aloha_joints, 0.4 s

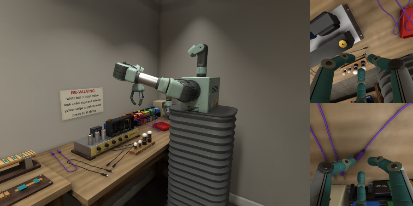R joints 99 61 -120 90 -110 78 132, 499 -436 60, 4 -3 -100, 57 82 0, 32, tips 0 -24 146, 21 12 147, -21 12 147. L joints 110 32 -95 107 -108 110 -48, 453 122 265, 0 0 -100, 4 -100 0, 31, tips 0 24 147, 20 -12 146, -20 -12 146. Torso joints 421. Base. Camera -315 1071 482, 54 -82 -17, -84 -55 1
[1.916, 0.554, -1.662, 1.875, -1.883, 1.914, -0.844, 0.22, 0.000, 0.024, 0.147, 0.020, -0.012, 0.146, -0.020, -0.012, 0.146, 1.726, 1.057, -2.097, 1.577, -1.927, 1.365, 2.297, 0.23, 0.000, -0.024, 0.146, 0.021, 0.012, 0.147, -0.021, 0.012, 0.147, 0.421, 0.000, 0.000, 0.000]

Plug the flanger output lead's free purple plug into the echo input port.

[1.916, 0.554, -1.662, 1.875, -1.883, 1.914, -0.844, 0.22, 0.000, 0.024, 0.147, 0.021, -0.012, 0.147, -0.021, -0.012, 0.147, 1.632, 1.044, -2.078, 1.553, -1.941, 1.292, 2.418, 0.23, 0.000, -0.024, 0.146, 0.021, 0.012, 0.147, -0.022, 0.012, 0.146, 0.421, 0.000, 0.000, 0.000]
